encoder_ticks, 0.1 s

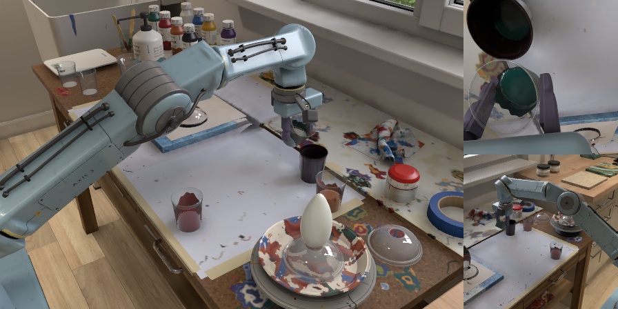R joints 6 57 27 42 -56 101 -109, 743 24 96, 1 -4 -100, -100 0 -1, 54. Torso joints 345. Base. Camera 166 -647 604, 45 71 -54, 84 -55 -2
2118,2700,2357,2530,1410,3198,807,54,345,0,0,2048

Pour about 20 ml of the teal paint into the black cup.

2161,2702,2403,2538,1470,3180,794,50,345,0,0,2048
